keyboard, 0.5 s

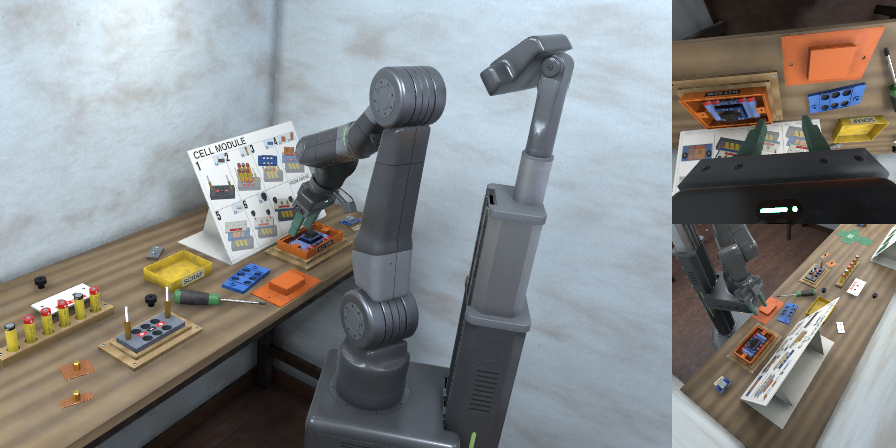R -32 648 1392, -34 91 22, -56 -1 -83, 50. Base. Camera 1587, 3 41 91, 100 -8 0

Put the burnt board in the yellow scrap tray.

> d23 r1 w101 i1 j1 x12
